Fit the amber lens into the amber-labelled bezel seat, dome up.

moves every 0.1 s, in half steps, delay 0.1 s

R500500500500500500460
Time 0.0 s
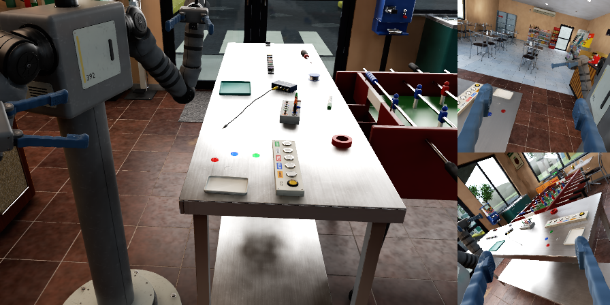C529 R423582434579513560551540424124e343640437 L469561571498513401400494501124e454634628

R525508505496502505460
R564522513490504514460
R601532522483506521500
R619538525479508526460e540476433
R625540526477510527460
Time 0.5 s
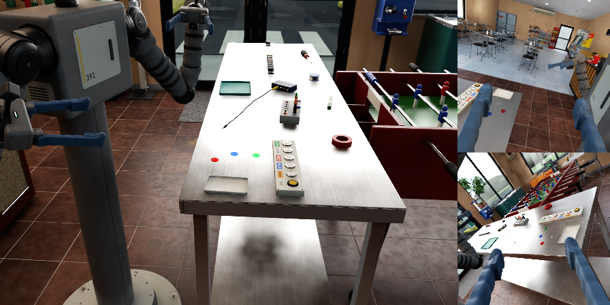C529 R436587437578525557546538420079e346638430 L469561571498513401400494501124e454634628

R627540526477510527460
R627538526477512527460
R627538526477512527481e581444408
R627538526477512527500e598438412
R626538525477512527500e612432419
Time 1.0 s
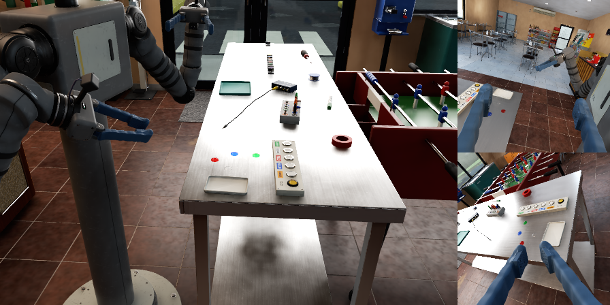C529 R462595443574549546533533412020e361628412 L469561571498513401400494501124e454634628

R626538525477510527500e624428430
R625538523477510527500e636430444
R625538523477510527500e644434465
R625538523477512527500
R626538525476510525500e648428492
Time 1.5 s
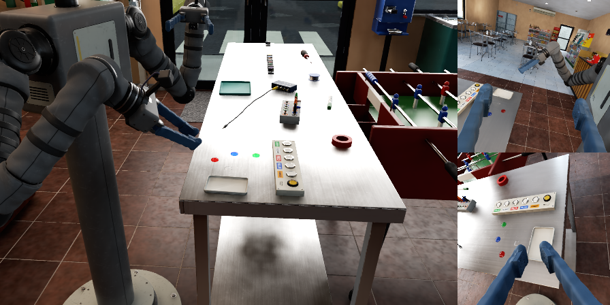C529 R485602448566567534523525406020e383616402 L469561571498513401400494501124e454634628

R627540526476510525500e640414494
R626542525478510524500e634400500
R625544526479510526500e631392510
R624544524479510526500e630390522
R622546522477510527500e629390540
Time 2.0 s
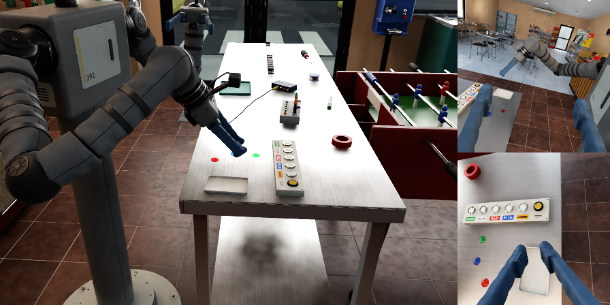C529 R514612454551584518513513402020e417594402 L469561571498513401400494501124e454634628

R622546522476510525500e628398560
R621548521478510524500e625406578
R598538517482508519500e599430574
R559522509
hold
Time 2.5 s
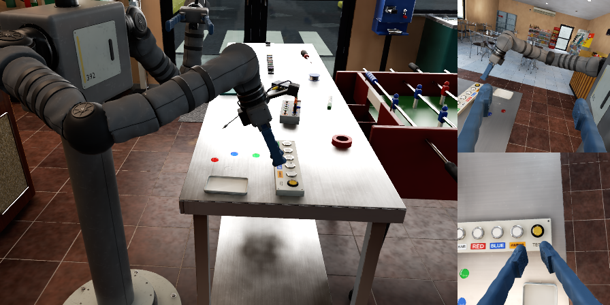C529 R535620458537593503506501400020e440577415 L469561571498513401400494501124e454634628

hold
hold
R503500501
hold
hold
R511514498499498503500
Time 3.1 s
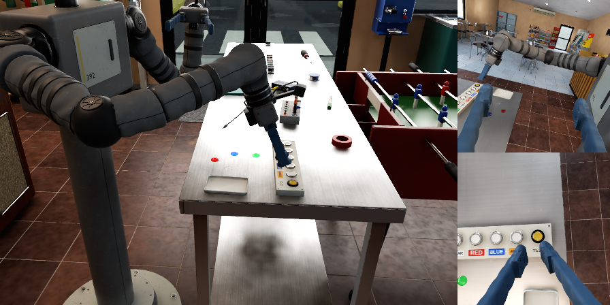C529 R536621458537593502506500400020e441577416 L469561571498513401400494501124e454634628

R521528496
R530540495499496506500
R533544495499496506500
R534546494499496506500
R532544494501496504500
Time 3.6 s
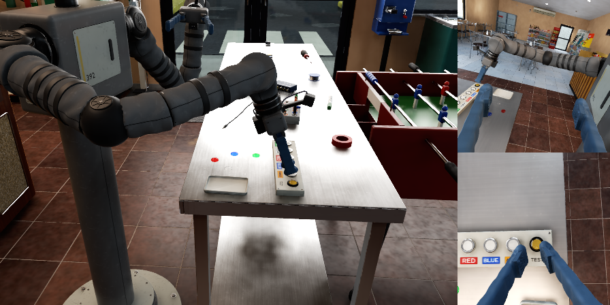C529 R542628457534594503508500400020e444579421 L469561571498513401400494501124e454634628

R523536495
R512524497
R506516498
R502514499
hold
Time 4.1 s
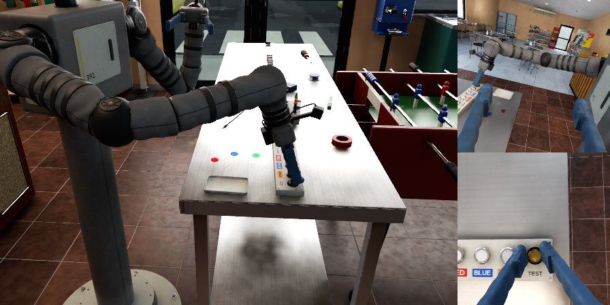C529 R545633456533594503509500400020e446581424 L469561571498513401400494501124e454634628

hold
hold
R500502500498500501496
R500504500
hold
R500508500
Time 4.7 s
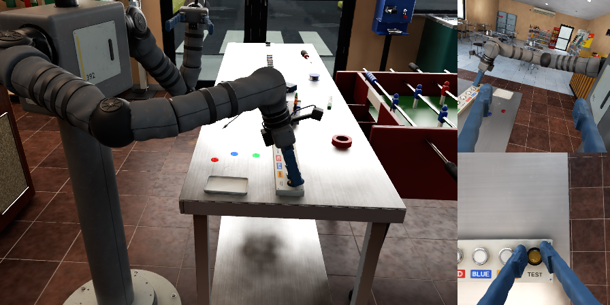C529 R544634456533594502509499400019e446581424 L469561571498513401400494501124e454634628

R500514500
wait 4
R500506500
R500500500
R500496500
R500492500
hold
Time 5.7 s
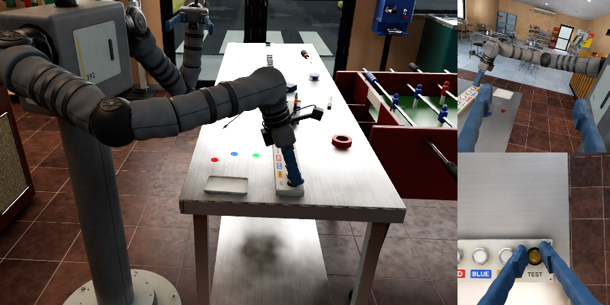C529 R544634456532595503509500400019e446580424 L469561571498513401400494501124e454634628

hold
R500496500
hold
hold
hold
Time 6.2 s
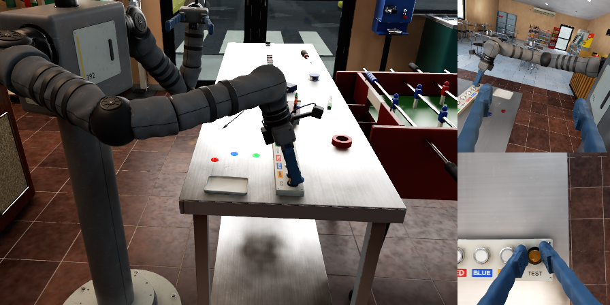C529 R544633456533595503509500400019e446580424 L469561571498513401400494501124e454634628

R501496504
R500494512
R503492527
R505494540
R504498550
R504502550
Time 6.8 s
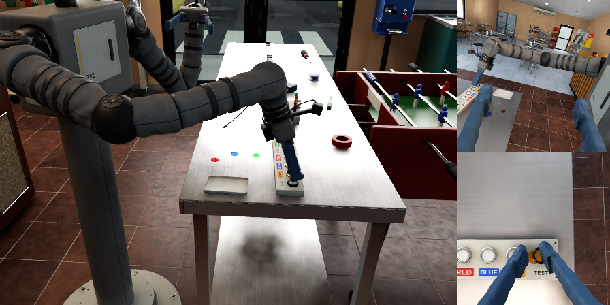C529 R545632460533594503509500400019e447579425 L469561571498513401400494501124e454634628

R503506541
R503508529e508494512
Re505492504
hold
hold
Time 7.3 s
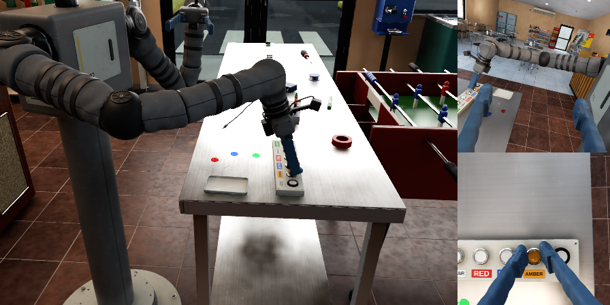C529 R545633467532595502509499400018e450579429 L469561571498513401400494501124e454634628

hold
hold
R500506500
R498510501
R497510499
R497506499
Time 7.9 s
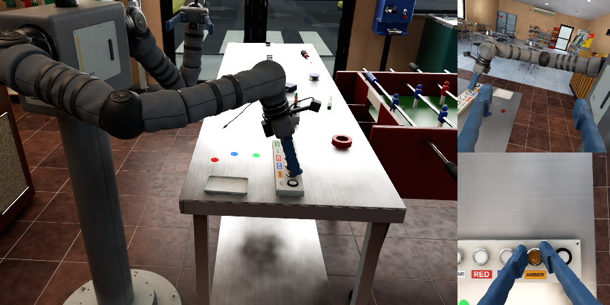C529 R545634468533594503509500400019e449579429 L469561571498513401400494501124e454634628

R494504499
hold
hold
R496504501501500502500
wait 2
R497504499501500502505
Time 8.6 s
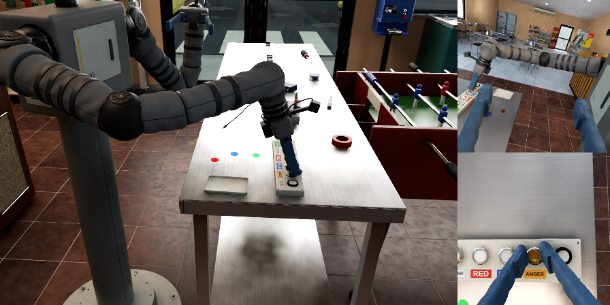C529 R545634468533594503509500400018e449579428 L469561571498513401400494501124e454634628

hold
R497502499
hold
hold
hold
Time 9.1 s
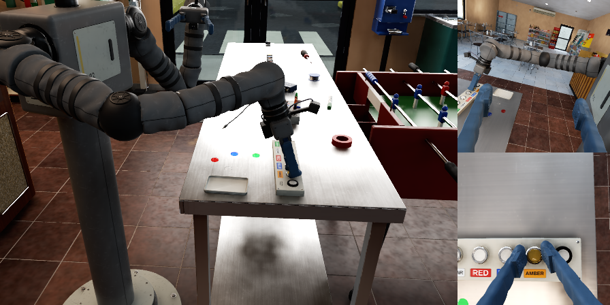C529 R545634468532595503509500400023e449579428 L469561571498513401400494501124e454634628

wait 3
R501498502
R501496502
R501492502
R500486500
R494470499
R484454498
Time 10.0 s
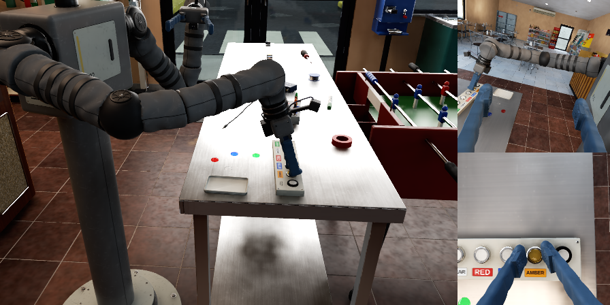C529 R545632468532595503509500400023e449578428 L469561571498513401400494501124e454634628

R471434495
R456422495
R449422495
R449430495
R465452497
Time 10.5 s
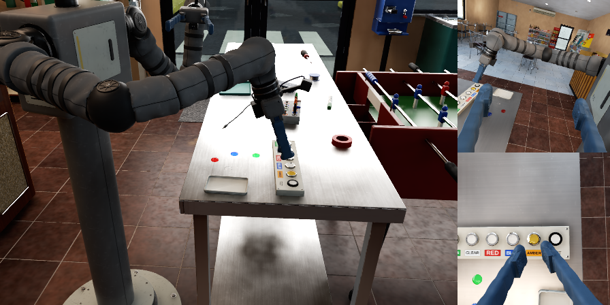C529 R537617467533594503509500400023e446570421 L469561571498513401400494501124e454634628

hold
R493490500
hold
hold
hold
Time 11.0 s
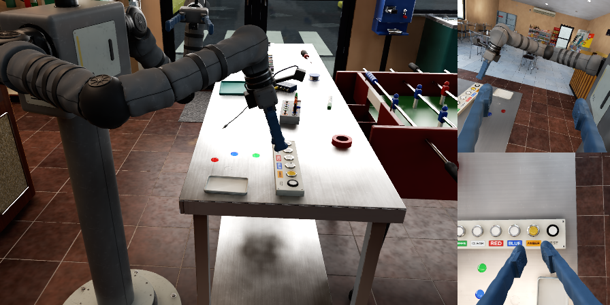C529 R534614467532595503509500400023e445568419 L469561571498513401400494501124e454634628

hold
hold
hold
hold
hold
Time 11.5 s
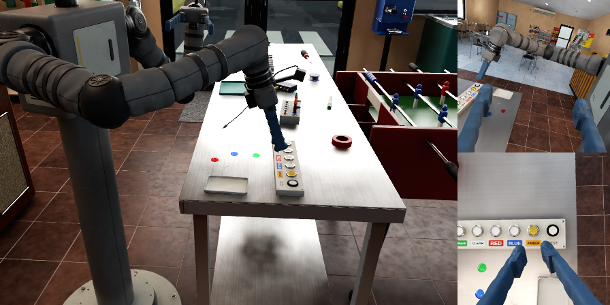C529 R534614467532595503509500400023e445568419 L469561571498513401400494501124e454634628

hold
hold
hold
hold
hold
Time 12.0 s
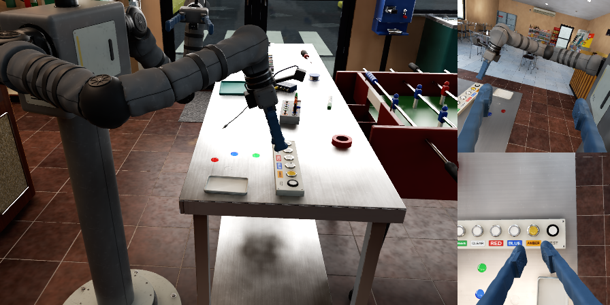C529 R534614467532595503509500400023e445568419 L469561571498513401400494501124e454634628

done
